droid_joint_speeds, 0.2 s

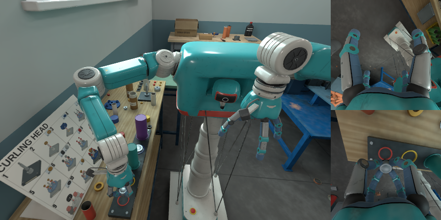R joints 57 73 -69 99 -95 75 76, 444 -391 87, -1 0 -100, -80 61 1, 25, tips 0 -19 123, 19 0 123, 0 19 123, -19 0 123. L joints 106 23 -66 78 -75 100 -10, 418 -23 356, 0 0 -100, 0 -100 0, 126, tips 0 73 123, 73 0 123, 0 -73 123, -73 0 123. Torso joints 528. Base. Camera 767 -231 663, -82 -4 -57, -6 100 2

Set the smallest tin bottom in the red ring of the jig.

[-0.09, -0.10, -0.05, -0.09, -0.10, -0.11, 0.00, 0.92, 0.000, 0.000, 0.000, 0.000, 0.000, 0.000, 0.000, 0.000, 0.000, 0.000, 0.000, 0.000, 0.00, 0.00, 0.00, 0.00, 0.00, 0.00, 0.00, 0.00, 0.000, 0.000, 0.000, 0.000, 0.000, 0.000, 0.000, 0.000, 0.000, 0.000, 0.000, 0.000, 0.000, 0.000, 0.000, 0.00]
